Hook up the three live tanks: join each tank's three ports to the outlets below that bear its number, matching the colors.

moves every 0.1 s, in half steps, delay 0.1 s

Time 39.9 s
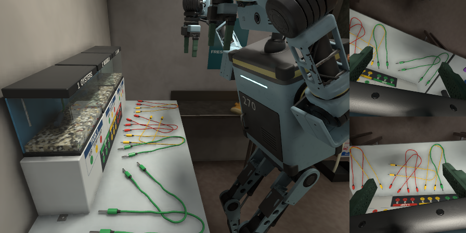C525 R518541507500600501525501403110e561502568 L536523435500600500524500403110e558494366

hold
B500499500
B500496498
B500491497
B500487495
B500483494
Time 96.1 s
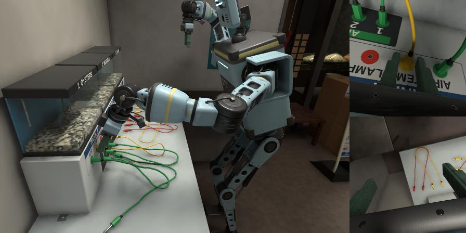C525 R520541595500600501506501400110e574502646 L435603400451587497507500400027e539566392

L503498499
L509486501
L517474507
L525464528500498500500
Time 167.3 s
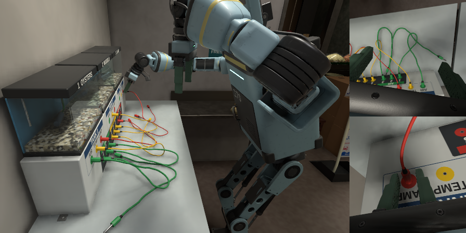C525 R425603552450586497507500400027e523568585 L505547399500600500471500404110e549522342

R520472498500502500500
R530466480500512500500
R539470460500522500500
R536490442500530500500
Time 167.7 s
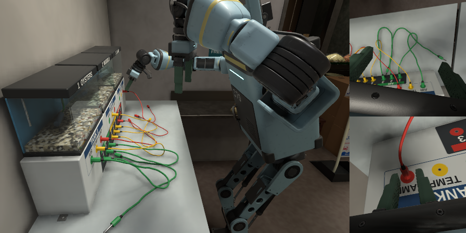C525 R429598550449586498503500400027e524566586 L505547399500600500471500404110e549522343

R530512432501536498500
R528524428501538498500
R528522428501538498500e467508453
R528522428500536500500e465506448
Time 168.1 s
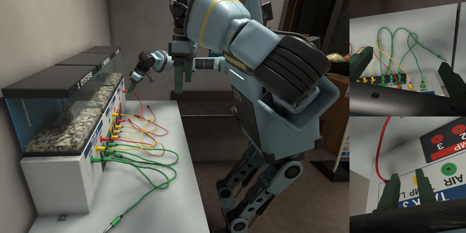C525 R436599536451586511478500402027e520568581 L505547399500600500471500404110e549522343

R528520428502536501500
R529522426500538500500
R528524428500538500500
R526526432501536498500
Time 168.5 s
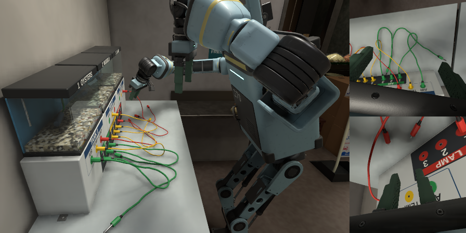C525 R442604520456586524452500412027e512570568 L505547399500600500471500404110e549522343

R522528441501532498500
R511532465500522500500
R500532488500512500500
R496520500
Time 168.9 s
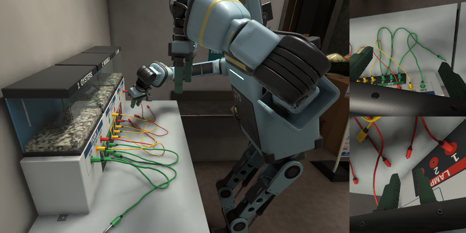C525 R447610508463587534433500426027e508575554 L505547399500600500471500404110e549522343

R497508501
hold
hold
R498504499501504503500
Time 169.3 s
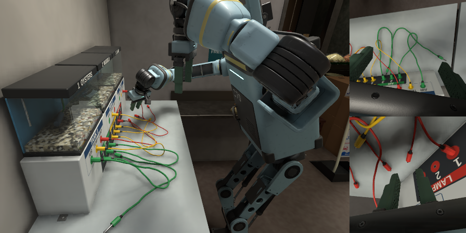C525 R446613508464587534431501427027e508576553 L505547399500600500471500404110e549522343

R494510499504508505500
R491518495508516507500
R488524493510520510503e493504464
R485532498511520509500e493506464
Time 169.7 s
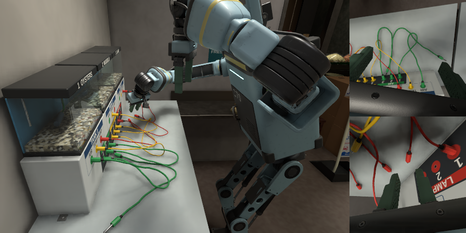C525 R445616507464584541425500434027e507577550 L505547399500600500471500404110e549522343

R483536506509518508500e497510468
R482542515
R480544523501502503500
R480550530
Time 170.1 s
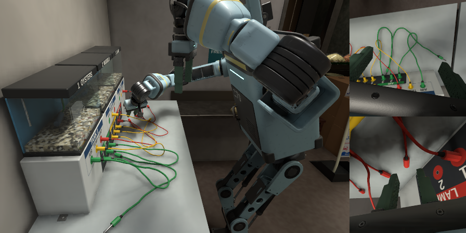C525 R441624509465580549419500442030e507579544 L505547399500600500471500404110e549522342

R480546530500500500500
R484538523
R487530518500500500496
R491516511
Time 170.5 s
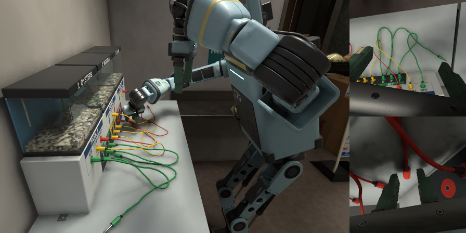C525 R437633515465580549419500442030e508583545 L505547399500600500471500404110e549522342

R497508505
hold
R500502500
R500500500500500500474
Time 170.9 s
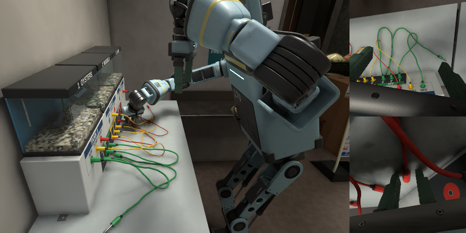C525 R436635516465580549419500442026e509584545 L505547399500600500471500404110e549522342

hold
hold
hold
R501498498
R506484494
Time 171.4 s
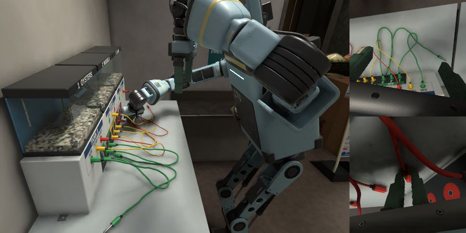C525 R436635516465580549419500442013e509584545 L505547399500600500471500404110e549522342

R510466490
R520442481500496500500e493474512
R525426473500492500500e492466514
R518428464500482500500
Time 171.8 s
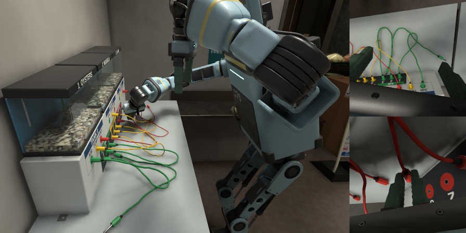C525 R438628514464580548420500441013e508581547 L505547399500600500471500404110e549522342

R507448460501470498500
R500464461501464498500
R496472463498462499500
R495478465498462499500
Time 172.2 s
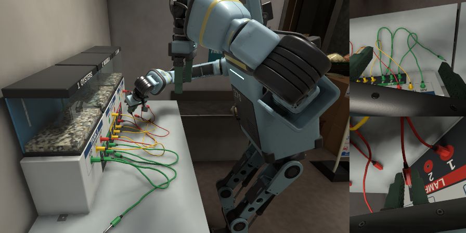C525 R441615504454580539436500423012e507575549 L505547399500600500471500404110e549522342

R496478463500462500500
R496478463500464500500
R496478463500464500500e497482512
R496478463497462501500
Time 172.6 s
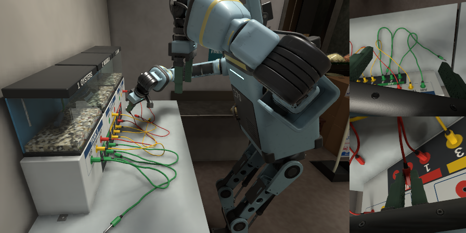C525 R440611498446580527457501410011e507574551 L505547399500600500471500404110e549522342

R499478462498462499500
R499476462498462499500
R499480462500464500500
R496484467500468500500
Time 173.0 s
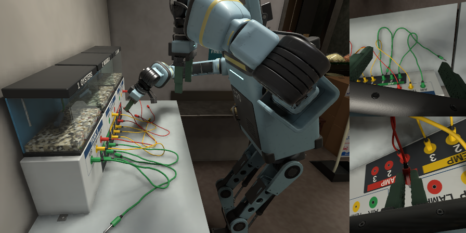C525 R440606489441580510484500401011e506570553 L505547399500600500471500404110e549522343

R494490471498472499500
R489502480498480499500
R484514488499490502500
R490512494499496502500
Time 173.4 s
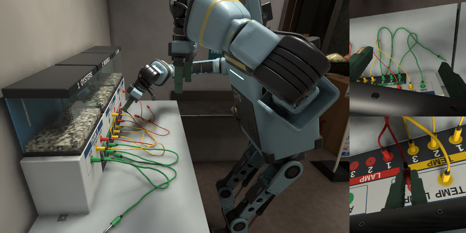C525 R438604483440580497505500400011e506570553 L505547399500600500471500404110e549522343

R497504498
hold
hold
L494512490501498503500
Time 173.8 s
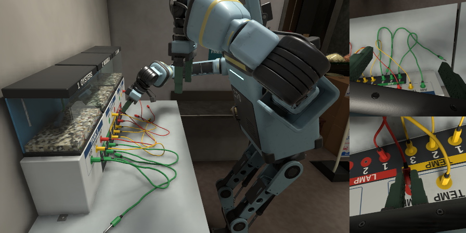C525 R437605482440580496507500400011e506571553 L505547399500600500471500404110e549522343

L487526479501494505500
L480542463502490508500
R500500500 L473556450502486513500
L468566440503484515500
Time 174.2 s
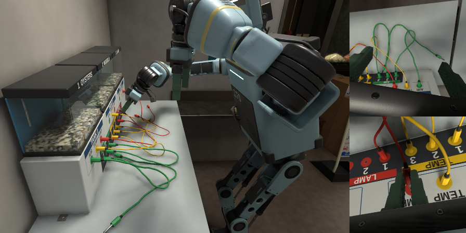C525 R437605482440580496507500400011e506571553 L502552395496600501475500403110e551526339

L465570436504484516500
L465572436502482517500e542542467
L465572436502482517500e541534473
L465572436502484517500
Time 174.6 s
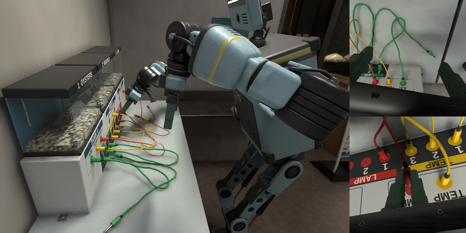C525 R437605482440580496507500400011e506571553 L494567381484599502488500401110e559536331

L465572436500484516500
L466568439500484516500
L469560445500484516500
L477546456497488512500
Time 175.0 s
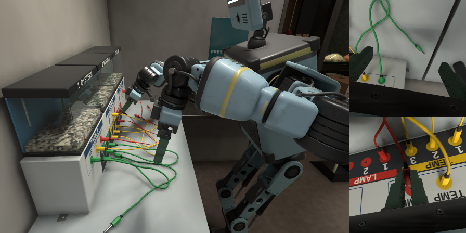C525 R437605482440580496507500400011e506571553 L486583367472596500500500400110e566544327

L486530471498492508500
L494514487
L498504496
hold
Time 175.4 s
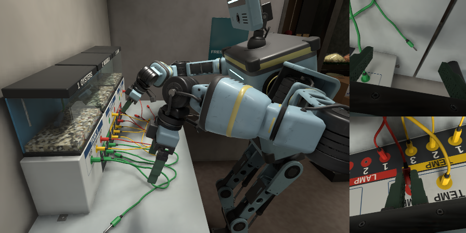C525 R437605482440580496507500400011e506571553 L483590360466594497507500400110e569548325

hold
R503504511502504497500
R505510524501510494500
R509518540499518490500e504498516
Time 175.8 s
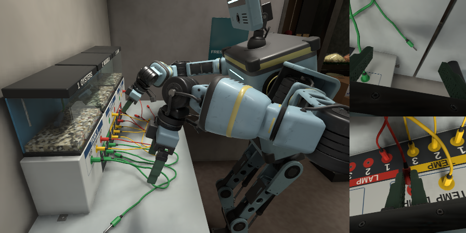C525 R437606484441581498504500400011e506571553 L483590360466594497507500400110e569548325

R515524555499524486500
R517526563500528484500
R519530567499532481500
R518528566497532482500
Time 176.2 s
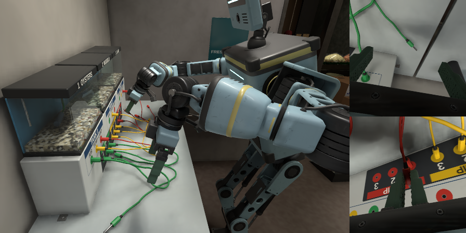C525 R440611496450587507485500401011e508571557 L483590360466594497507500400110e569547325

R517526563496530484500
R517530558497528485500
R513530549496524486500
R507532536496518491500e508506514
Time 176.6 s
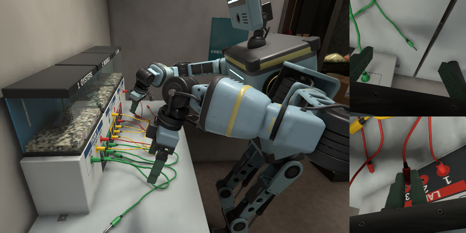C525 R444618509464592514464500407011e511574562 L483590360466594497507500400110e569547325

R499534525499512495500
R494534515499506497500
R493538508499504497500
R491536504
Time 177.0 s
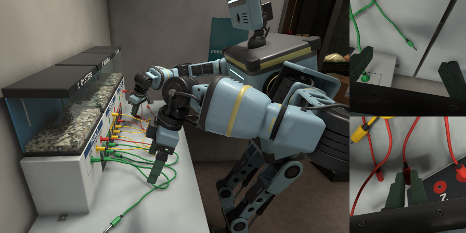C525 R443625514469594515457500410011e512576564 L483590360466594497507500400110e569547325

R489534503
R490532501
R493530500500500500510
R496518500500500500509
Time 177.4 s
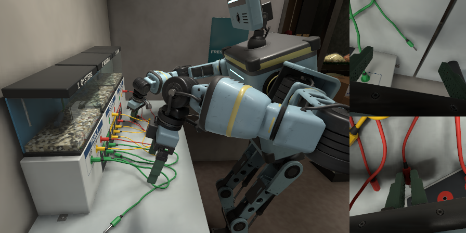C525 R441633515470594515456501410015e512580561 L483590360466594497507500400110e569547325

hold
hold
hold
R499502502501500505500
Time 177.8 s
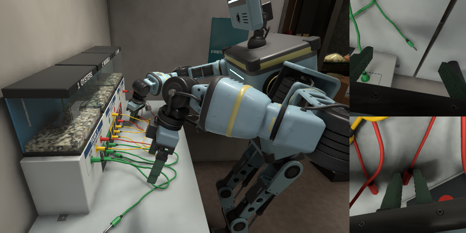C525 R441634515470594515456500410020e512581561 L483590360466594497507500400110e569547325

R499502502504500509500
R499502502506500510500
R498502499506500510500
R498504499506500510500
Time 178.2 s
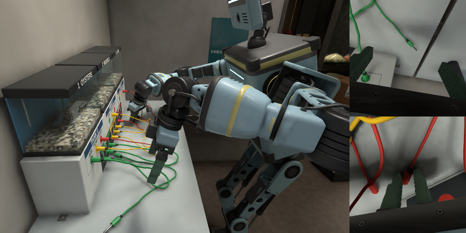C525 R441634515464591518456500410020e513581562 L483590360466594497507500400110e569547325

R498504499505500512500
R499502502505498512500
R499502502504500509500
R500502500504500505500
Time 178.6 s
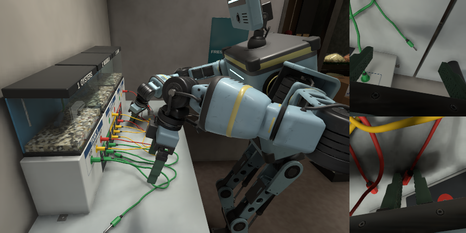C525 R440635515456587521456500410020e514582563 L483590360466594497507500400110e569547325

hold
R498500499500500500500
R498498499500500500490
R500498500500500500490
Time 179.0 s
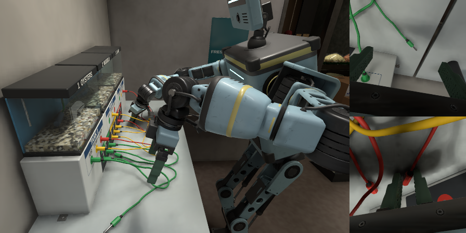C525 R440635515455587522456500410020e514583563 L483590360466594497507500400110e569547325

R500500500500500500480
hold
hold
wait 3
R500500500500500500510
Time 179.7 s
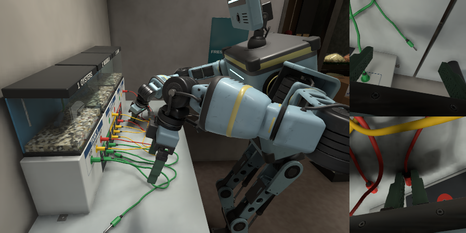C525 R440635515455587522456500410013e514583563 L483590360466594497507500400110e569547325

R500500500500500500508
hold
R500500500
R496500502
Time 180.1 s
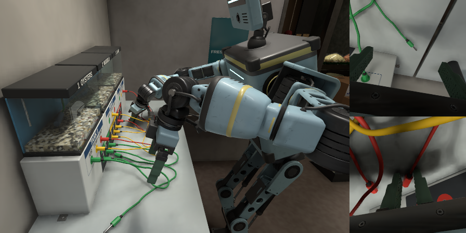C525 R440635515455587522456500410021e514583563 L483590360466594497507500400110e569547325

R489500507500504500500
R484500512500506500500
R482500511500506500500
R486500508e495492497
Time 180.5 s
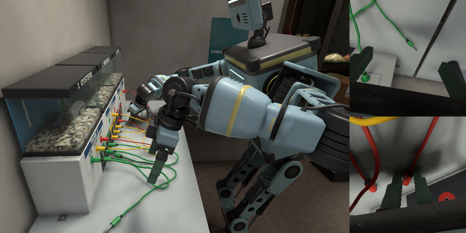C525 R438635517456587524454500411021e513582561 L483590360466594497507500400110e569547325

R494500503500502500497
hold
hold
R499502502500500500482
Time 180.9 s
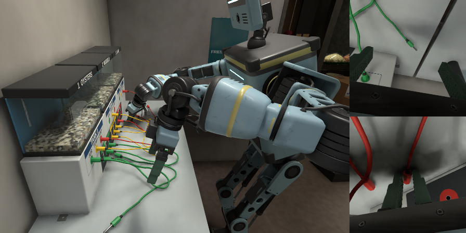C525 R436635517456587524452500412018e512581561 L483590360466594497507500400110e569548325

hold
hold
hold
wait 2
R507486500
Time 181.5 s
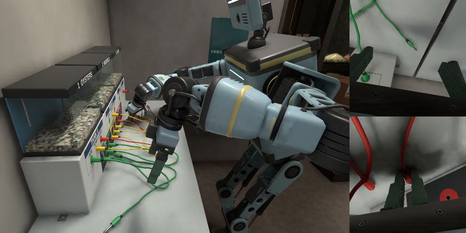C525 R436635517456587524452500412013e512581561 L483590360466594497507500400110e569548325

R514466496
R520440486500498500500
R526424476498494499500
R520424458498482499500e492466502
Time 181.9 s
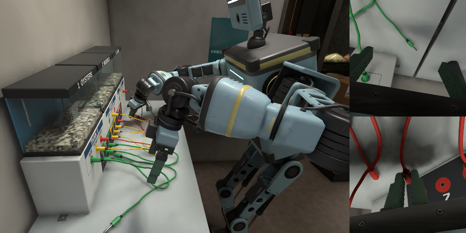C525 R440626515456587523453500412013e512579563 L482590360466594497507500400110e569548325

R509434441500472500500e486466488
R502446429500466500500e483472477
R496456426500464500500
R492458426498464499500
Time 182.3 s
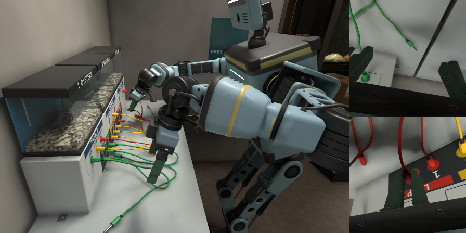C525 R442612502452587514473500404013e510572561 L483590360466594497507500400110e569547325

R494460427498464499500
R494466434500466500500
R492476442500470500500
R487494458497480501500
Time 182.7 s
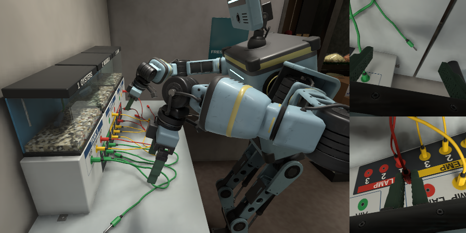C525 R441604487450587501499500400013e507569554 L483590360466594497507500400110e569547325

R485510478497490501500
R491512492500496500500
hold
R500500500
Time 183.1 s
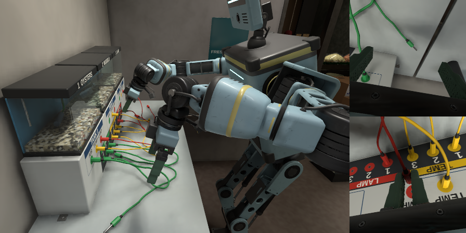C525 R438605483450587496507500400013e506569550 L482590360466594497507500400110e569547325

hold
R498500499
R491494499
R485488498
R482488499
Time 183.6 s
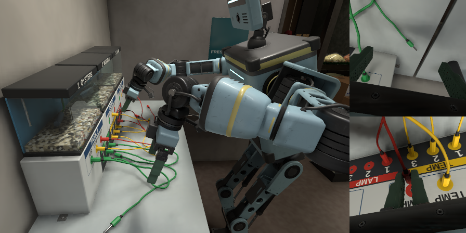C525 R437604483450587497507500400013e505569550 L483590360466594497507500400110e569547325

R482494499
R482496499e496488491
R482498499
R480500498
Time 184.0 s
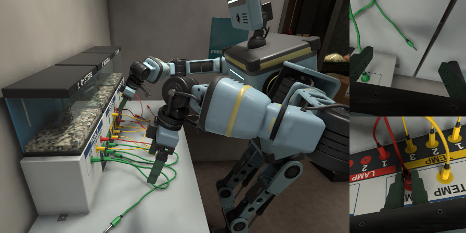C525 R433603482451587497507500400013e505567547 L483590360466594497507500400110e569547325

R478500499
R473500498
R471500497
R472500500
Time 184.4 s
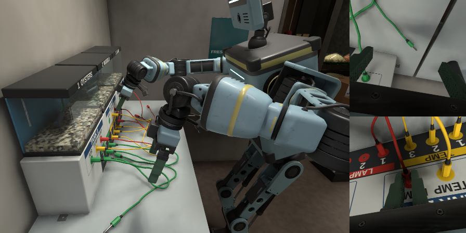C525 R431603482452588497507500400013e504566544 L483590361466594497507500400110e569547326

R475500499
R487500499
R500500500
R502500501
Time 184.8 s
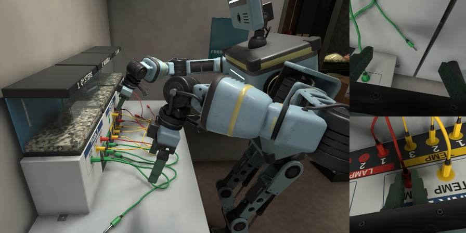C525 R431603482452588497507500400013e504566544 L483590360466594497507500400110e569547326

hold
hold
hold
R500500500500500500514
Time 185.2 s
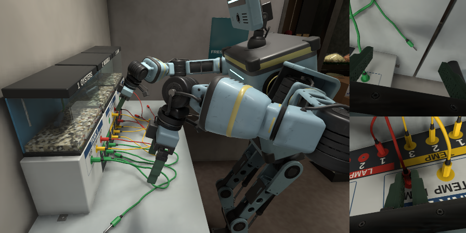C525 R431603482450587497507500400013e504566546 L482590360466594497507500400110e569547325

hold
R500500500
hold
R500498500
R509484501
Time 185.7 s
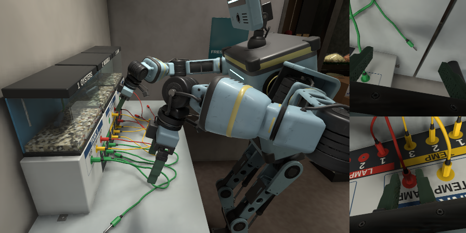C525 R431603482450587497507500400027e504566546 L483590360466594497507500400110e569547325

R519470507500502500500
R533466526500512500500
R544474548500522500500
R543494566500530500500e514498552
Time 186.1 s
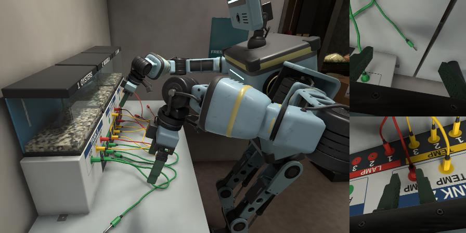C525 R437597486450587499501500400027e505565549 L483590360466594497507500400110e569547325

R538516575501536498500e517506551
R536526578503538499500e518514549
R536528578502538501500e520516549
R535526580500538500500
